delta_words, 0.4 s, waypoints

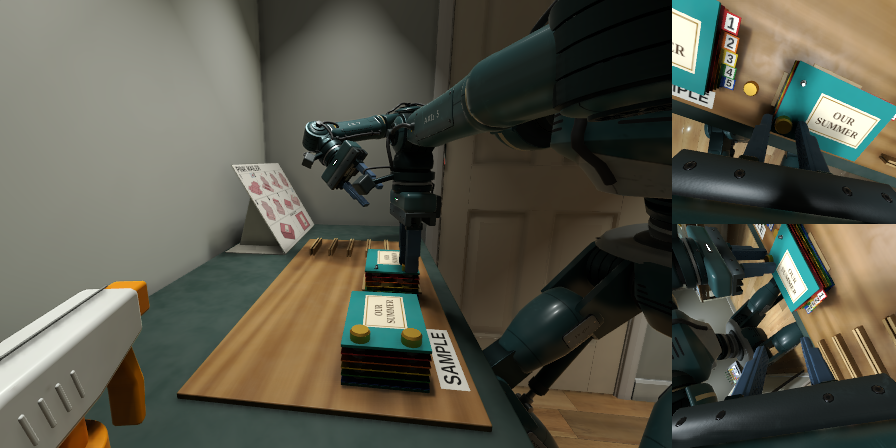R 77 76 696, 61 62 -49, -53 78 32, 42. L 123 171 503, 0 100 0, -4 0 100, 30. Base. Camera 887, 0 21 98, 100 0 0

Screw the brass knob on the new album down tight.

R right 0 L right 0 ccw 50 B500500500
